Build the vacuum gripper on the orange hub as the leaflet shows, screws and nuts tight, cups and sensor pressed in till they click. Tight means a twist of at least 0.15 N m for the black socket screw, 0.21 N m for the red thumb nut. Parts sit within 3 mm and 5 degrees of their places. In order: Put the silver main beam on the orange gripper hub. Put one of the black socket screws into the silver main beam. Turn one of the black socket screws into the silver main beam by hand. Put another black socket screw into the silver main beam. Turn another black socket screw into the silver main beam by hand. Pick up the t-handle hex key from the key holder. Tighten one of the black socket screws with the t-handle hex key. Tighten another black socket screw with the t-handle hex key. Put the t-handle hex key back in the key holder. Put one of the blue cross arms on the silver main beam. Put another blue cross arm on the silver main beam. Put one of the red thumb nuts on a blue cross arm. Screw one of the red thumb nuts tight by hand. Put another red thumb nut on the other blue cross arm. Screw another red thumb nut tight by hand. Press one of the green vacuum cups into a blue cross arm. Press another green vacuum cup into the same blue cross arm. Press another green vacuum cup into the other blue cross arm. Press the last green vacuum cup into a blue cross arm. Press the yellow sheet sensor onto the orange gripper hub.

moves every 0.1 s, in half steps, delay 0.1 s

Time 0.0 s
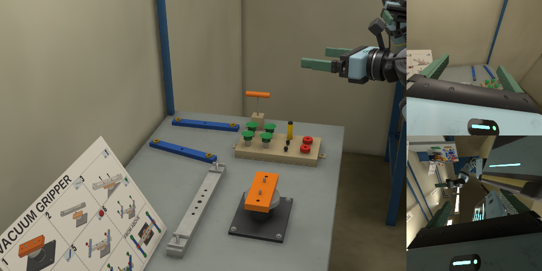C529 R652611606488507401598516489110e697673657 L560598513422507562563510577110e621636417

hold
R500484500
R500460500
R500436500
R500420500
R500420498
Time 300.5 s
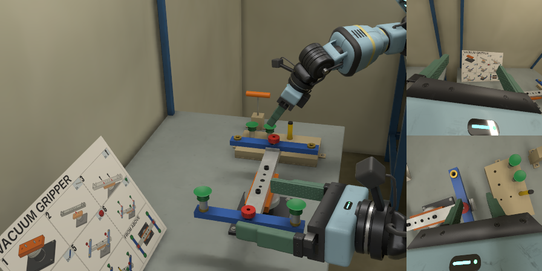C529 R544662562454586522542500591053e642608571 L512598378411507546546510588110e591636295

R503530604502512502500e512512505
R503534604502512502500
R503540602500510502500
R503544598500510502500
R504546586502508500500
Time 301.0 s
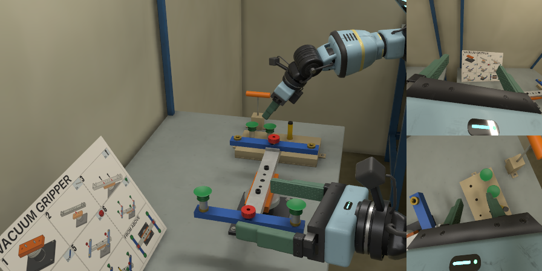C529 R545671591455585527551500586053e646613573 L512598378411507546546509588110e591636295

R503544568502506500500
R502538544500504502500
R501528524500504502500
R499516510
R500506504
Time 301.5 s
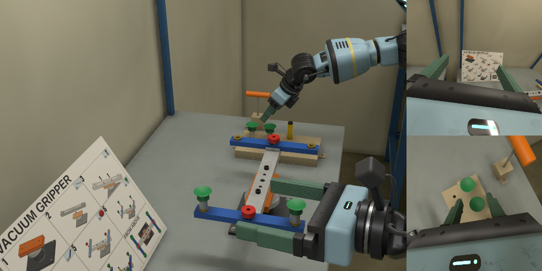C529 R546681604456585529555500583053e644618573 L512598378411507546546510588110e591635295

hold
R500500500
hold
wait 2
R502520496
R504538496502498500500
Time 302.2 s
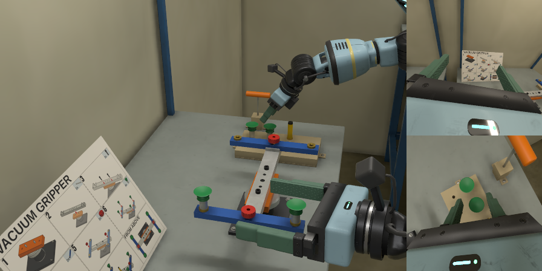C529 R546682605456585529555500583053e643618573 L512598378411507546546510588110e591635295

R502546498e492510500
R500540498e492504498
R500530498
R500520500
R502514500
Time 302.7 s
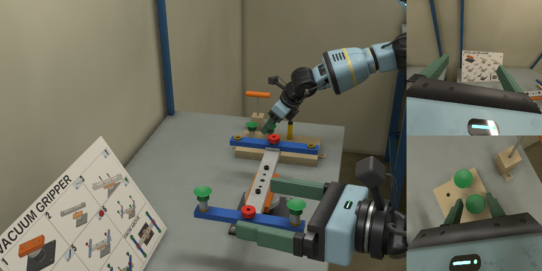C529 R546692604456585530555499584053e642620572 L512598378411507546546510588110e591635295

hold
R500500500
R500498500500500500460
R500500500500500500460
R500500500500500500460
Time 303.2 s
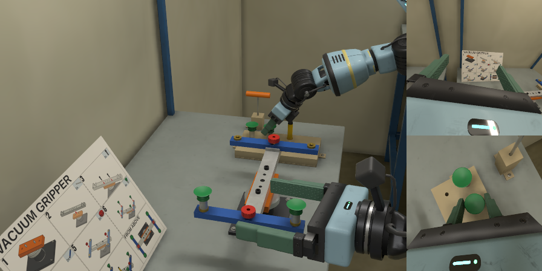C529 R546693604456585530555499584041e642621572 L512598378411507546546510588110e591635295

R500500500500500500490
R500500500500500500490
R500500500500500500490
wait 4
R500476500
R498450498
R489430483
R480422465
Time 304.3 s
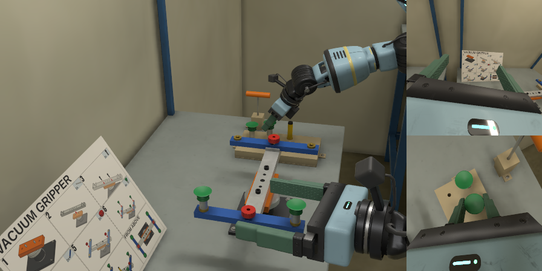C529 R546688604456584530555499584039e643620573 L512598378411507546546510588110e591635295

R467424448
R459434436
R454442428e459466484 Le500498500
R452450421
R450456419
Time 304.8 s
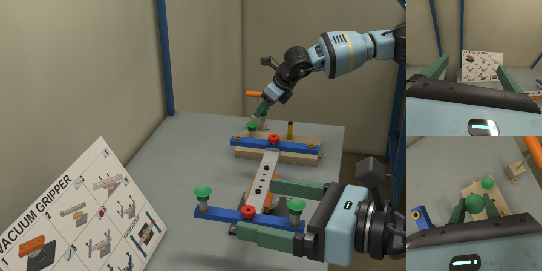C529 R537669589456584530555499584039e638612570 L512598378411507546546510588110e592635295

R450460419498500498500
R448464419
R450470419e442474465
R455480430
R465488444
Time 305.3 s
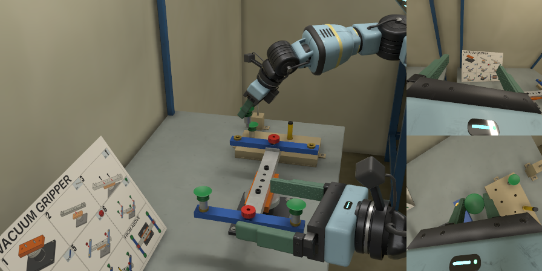C529 R525660570456585529555499584039e623605563 L512598378411507546546510588110e591635295

R476496461500500502500
R485502477
R493502490
hold
hold
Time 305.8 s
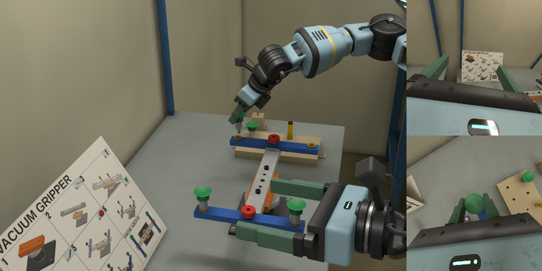C529 R517658558456585529555500584039e616603558 L512598378411507546546510588110e591635295

hold
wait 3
R500504500
R498508500
R498510502
R496510502
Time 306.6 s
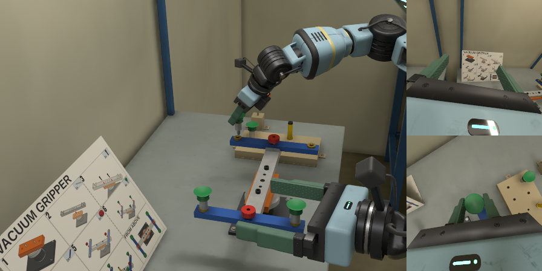C529 R517659558456585529555500584039e616604558 L512598378411507546546510588110e591635295

R498510502498500502500
R498510500
R500510500
R500510498
R500512500
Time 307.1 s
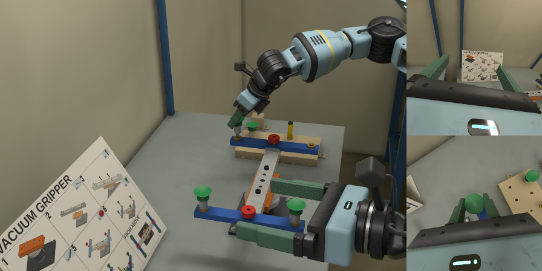C529 R516661558455585529555501583039e616605558 L512598378411507546546510588110e591635295

R500510500
R500510500
R500510500
R500510500
R500510500
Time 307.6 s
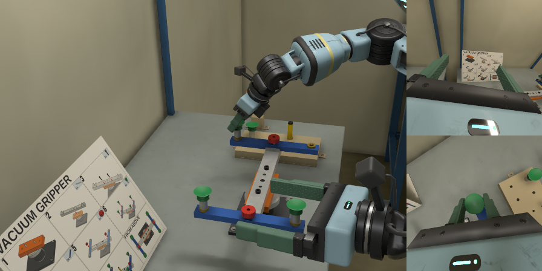C529 R516665558455585529555501583039e615607559 L512598378411507546546510588110e591635295

R502512500
R502516500
R500520500
R500524500
R500530500
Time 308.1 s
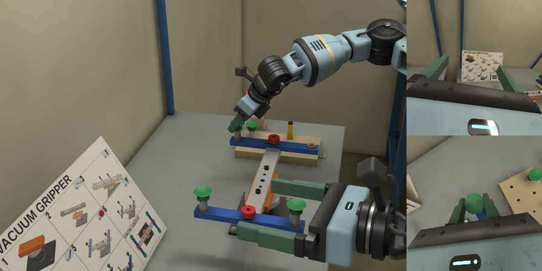C529 R516665558454584529555501583039e615607559 L513598377411507546546510588110e591635295

R500534500
R500538500498500496500
R500542500
R498504502498500498500
hold
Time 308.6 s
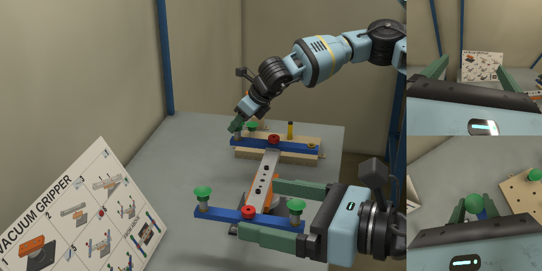C529 R516665558454583530555500583040e615607559 L513598377411507546546509588110e591635295

hold
hold
hold
hold
R500500500498500498500
R500496500
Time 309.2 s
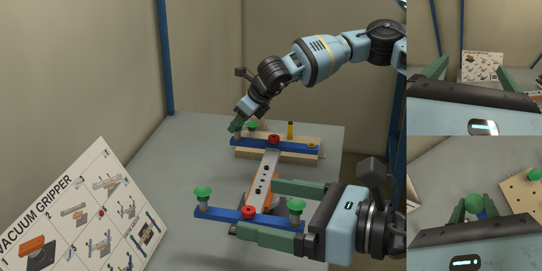C529 R516665558455584530555500583039e615607559 L512598378411507546546510588110e591635295

hold
hold
R500500500
hold
L500502500
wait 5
R500500500500500500514
R500498500
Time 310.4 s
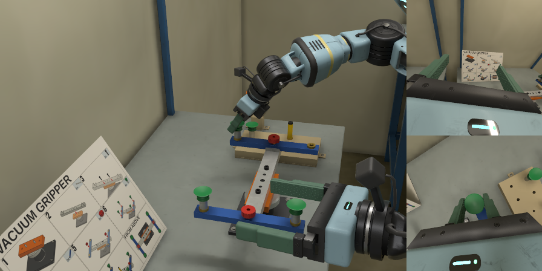C529 R516665558456585529555500583039e615607559 L512598378411507546546510588110e591635295

R500496500
hold
hold
hold
R500500500
R500484500
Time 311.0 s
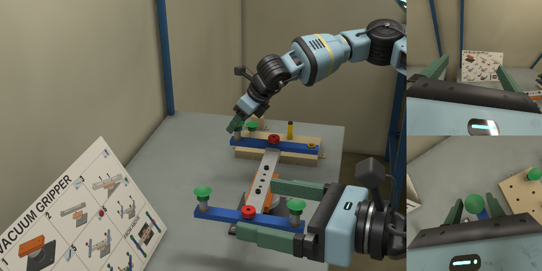C529 R516664558455585529555500583053e615607559 L512598378411507546546510588110e591635295

R500460500
R507450520
R515456551
R522478577500500498500
R527500593
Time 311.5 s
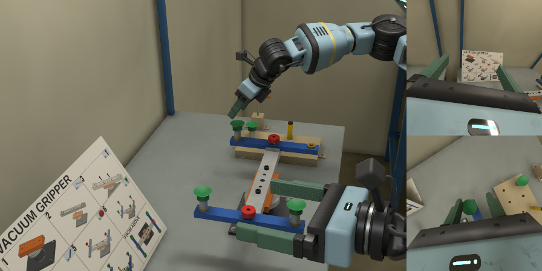C529 R518655565456585529555500583053e618604560 L512598378411507546546509588110e591635295

R529520598498500498500
R527530597
R525540593500500498500e515522513
R525546591
R524556585500500498500
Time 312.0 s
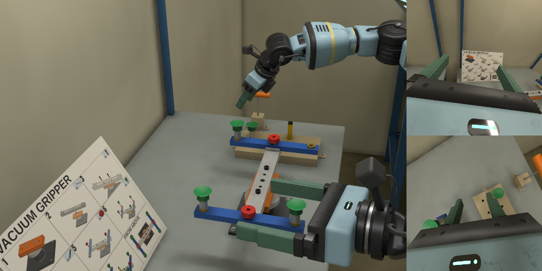C529 R525661589457586528555500584053e625610565 L512598378411507546546510588110e591635295

R524566579
R517566561
R512560543500502500500
R507548526
R503534514
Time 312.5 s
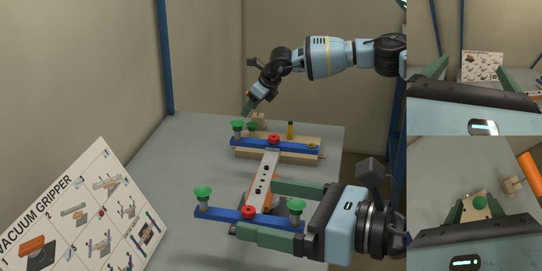C529 R531679608459587528555500583053e626619567 L512598378411507546546510588110e591635295

R502520504
hold
hold
R500500500
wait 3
R502518498500498498500
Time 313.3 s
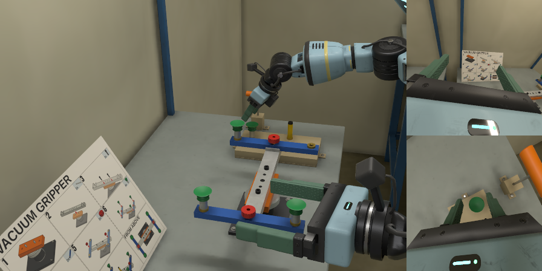C529 R532682609459587528556500583053e625622567 L512598378411507546546510588110e591635295

R506538496
R504546498
R502540500
R500530500
R500520500
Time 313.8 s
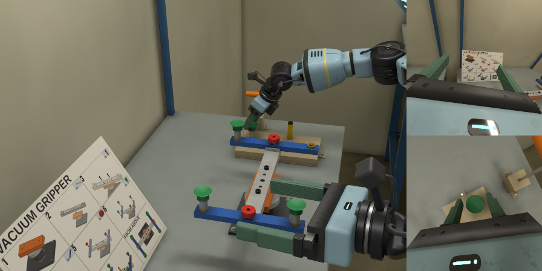C529 R532691609459587528555499584053e625625566 L512598378411507546546510588110e591635295

R500510500
hold
R500500500
R500500500500500500460
R500500500500500500460
R500500500498500500460
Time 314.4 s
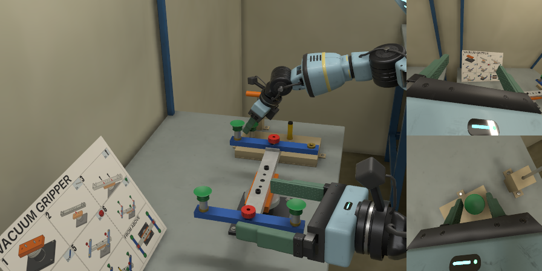C529 R532693609459587528555499584053e624627566 L512598378411507546546510588110e591635295

R500500500498500500460
R500500500500500500500
hold
hold
hold
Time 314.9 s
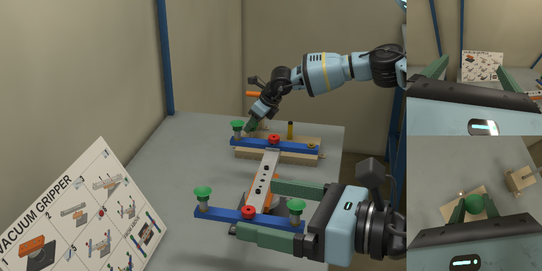C529 R532693609459587527555499584039e624627566 L512598378411507546546510588110e591635295

R500474500
R502446494
R513426473e533454514
R529424449e553446519
R540430430
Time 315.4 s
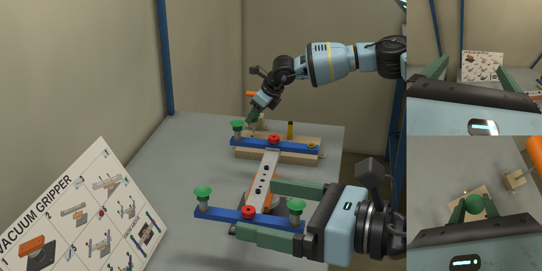C529 R534682605459587528555499584039e628621568 L512598378411507546546510588110e591635295

R544442418
R547454410
R549458406
R549462404
R549466404
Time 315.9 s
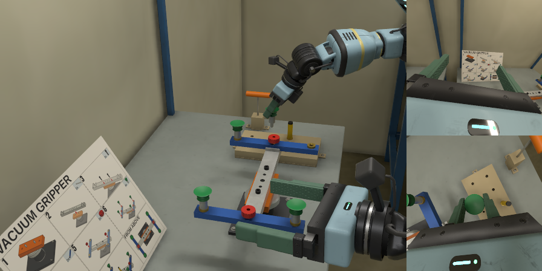C529 R546667582458587528555499584039e644613572 L512598378411507546546510588110e592635295

R551470404
R551472402
R551476400e514484499
R551480404
R544486414
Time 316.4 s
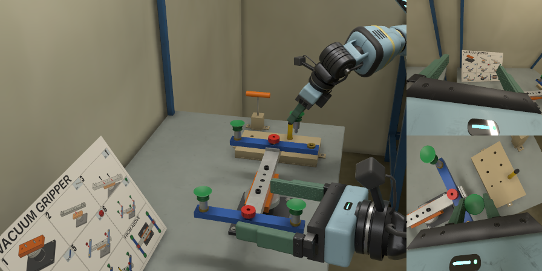C529 R560659556458586528555499584039e652610573 L512598378411507546546510588110e592635295

R536492430
R524500451
R516504469
R507504484
hold
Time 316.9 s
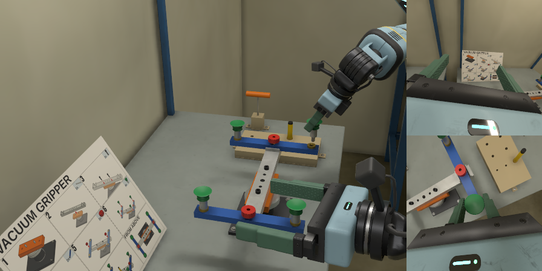C529 R567658541459587528555499584039e651608573 L512598378411507546546510588110e591635295

R500500500
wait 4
R498502502
R496506502
R496508504
R496508504502500502500
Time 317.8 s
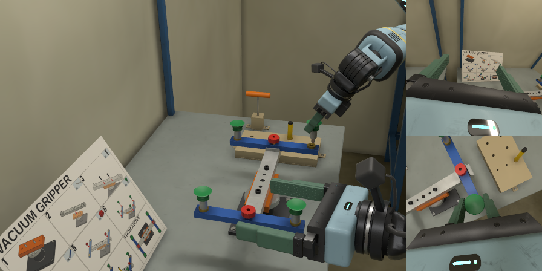C529 R567659542459587528555499584039e651608573 L512598378411507546546510588110e591635295

R496510502
R498510500
R500510500
R500510500
R500510500
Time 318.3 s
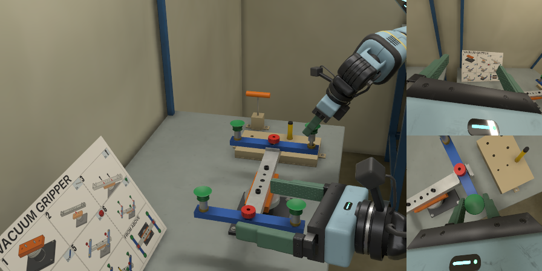C529 R566661542458586529555499584039e650609573 L512598378411507546546510588110e591635295

R500510500
R500512500
R500512500
R500510500
R500510500
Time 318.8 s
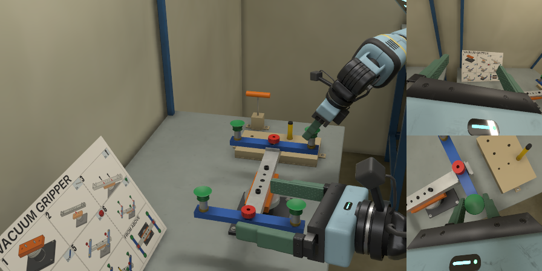C529 R566664542458586529555499584039e650610573 L512598378411507546546510588110e592635295

R500512500
R500516500
R500520500
R500524500
R500528500e498500500
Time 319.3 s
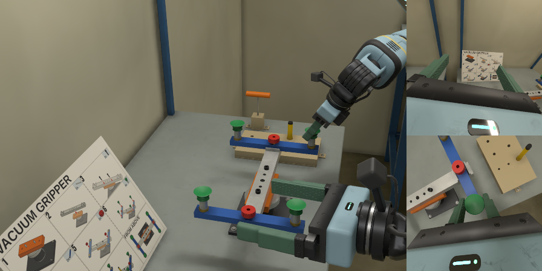C529 R566665542457585530555499583039e650611573 L513598377411507546546510588110e592635295

R500532500
R498502502498500498500
hold
hold
hold
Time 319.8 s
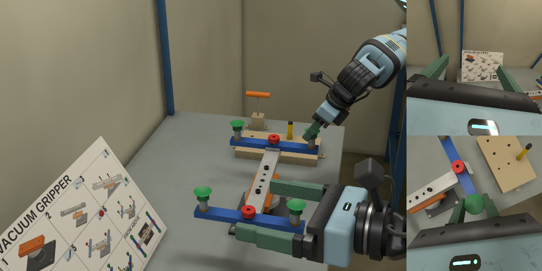C529 R566665542458586529555499583039e650610573 L512598378411507546546509588110e591636295

hold
hold
R500498500498500500500
R500494500
hold
hold
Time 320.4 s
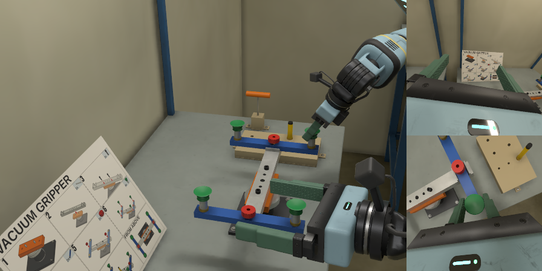C529 R566665542458586529555499583039e650610573 L512598378411507546546510588110e592635295

R500500500500500500500
hold
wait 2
R502500500500500500514
R500498500
R500494500
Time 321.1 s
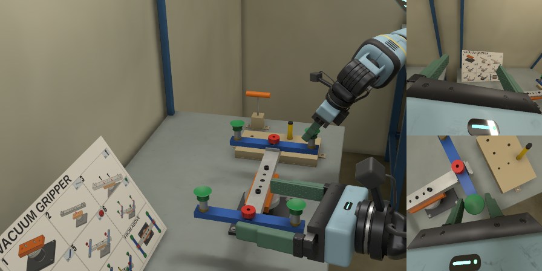C529 R566665542458586529555499583053e650610573 L512598378411507546546510588110e591635295

R500496500498500500500
hold
hold
R500498500
R500480500
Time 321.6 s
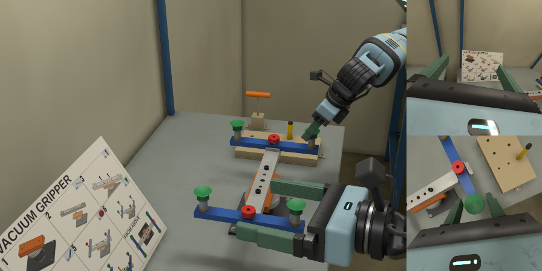C529 R566664542458586528555499583053e650610573 L512598378411507546546510588110e592635295

R500456502500500500497
R498452530500504500500
R495464564500506500493
R493488590500510500500
R493508604500512500493
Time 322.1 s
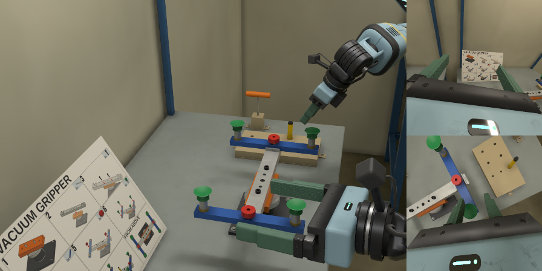C529 R565655551459586529558500582044e654609573 L512598378411507546546509588110e592635295

R495522606500512500500e526516503
R495530606500514500497
R493534604500514500500
R493540602500514500500
R493544598502514502500
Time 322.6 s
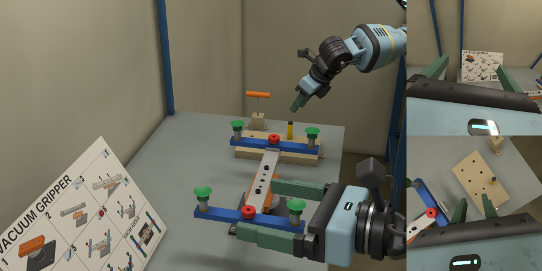C529 R564662580464587533567500574034e659614574 L512598378411507546546510588110e592635295

R495550594502514502500
R496550580500510500500
R495548560500506500500e486506501
R496538536500504502500e488502501
R499528518502504502500
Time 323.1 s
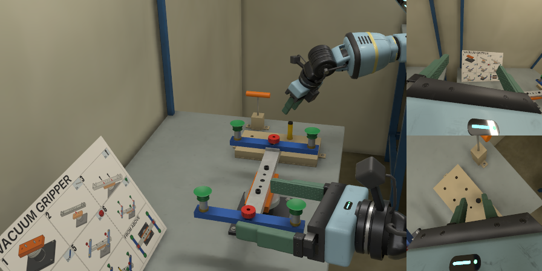C529 R563675601467587537574500567034e657617575 L512598378411507546546510588110e592635295

R500516508502502500500
hold
hold
hold
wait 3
R502522496
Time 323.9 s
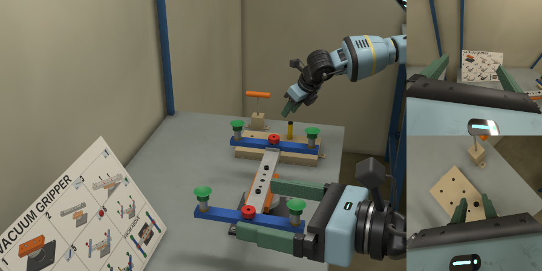C529 R563678603467587538575500566034e656618575 L512598378411507546546510588110e592635295

R504544492
R504556494
R502552496
R500540498
R500526500
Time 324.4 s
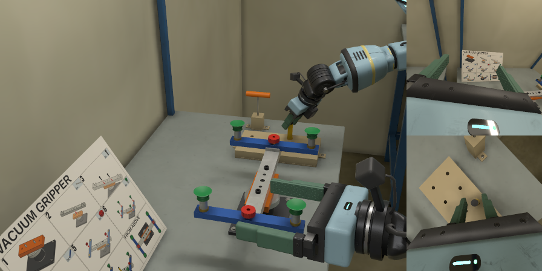C529 R564688602467587538575499566034e656621575 L512598378411507546546510588110e592635295

R500512500
hold
R500500500
R500500500498500500466
hold
hold
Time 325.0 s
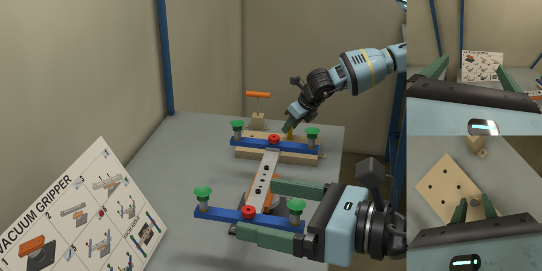C529 R563692601467587537575500566033e655621575 L512598378411507546546510588110e592635295

hold
hold
hold
R500474500
R498446496500498500500
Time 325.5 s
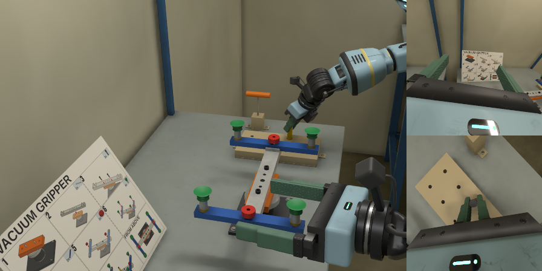C529 R564692601467587537575500566015e655621575 L512598378411507546546510588110e592635295

R491424480500496498500
R484416459500492498500e498472498 Le500498500
R477418441500490500500e490468496
R474426427500488498500
R470434416500486498500
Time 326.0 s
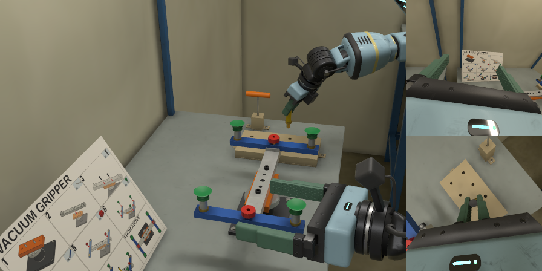C529 R560671591465587535570500571015e656616574 L512598378411507546546509588110e592635295

R466440412500486498500
R465446408498486500500
R465450406498484500500
R465454404500484500500e455464484
R465460402500484498500e449460479
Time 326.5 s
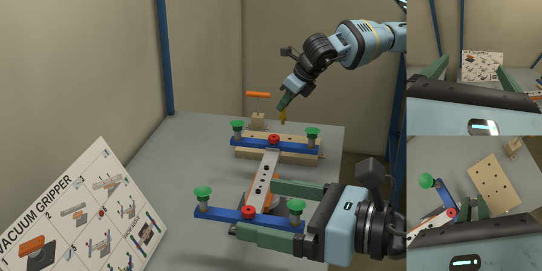C529 R550655567461587529560499580015e647609572 L512598378411507546546510588110e592635295

R463466400500482500500e447466477
R461470400500482500500
R461476398498484500500
R463484398498484500500
R461494396500484502500e438478463
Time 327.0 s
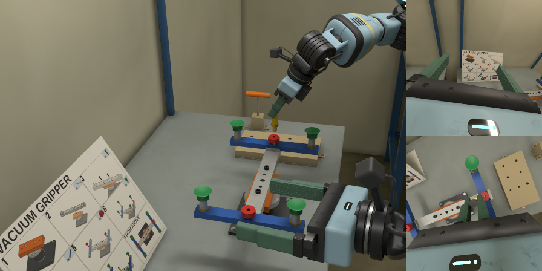C529 R540647539458588523546499589015e632600565 L512598378411507546546510588110e592635295

R461506396500486502500e436482459 L500500500
R463524400500486502500e436494459
R466542410500486502500e438508461
R475554435500490500500e451512470
R486558457500492500500
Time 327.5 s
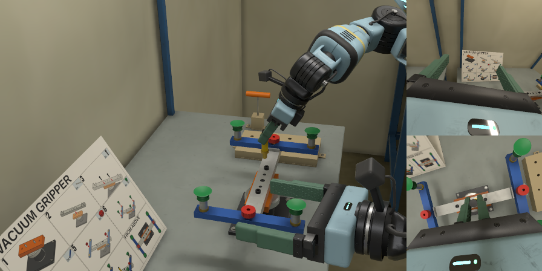C529 R530653513454587518535499594015e614597555 L512598378411507546546510588110e592635295

R493548478
R497532490500496502500
R500514496
hold
R500500500
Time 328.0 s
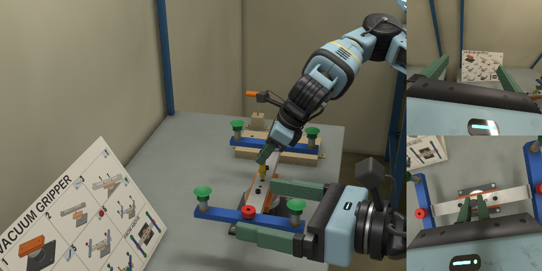C529 R528662508453587516531499595015e609601552 L512598378411507546546510588110e592635295

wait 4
R500502500
R500506502
R500510502
R500510502
R500510500
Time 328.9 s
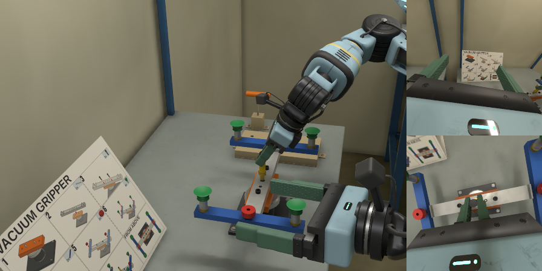C529 R528664509453587516531499595015e609602552 L512598378411507546546510588110e592635295

R500510500
R500512500
R500512500
R500512500
R500510500
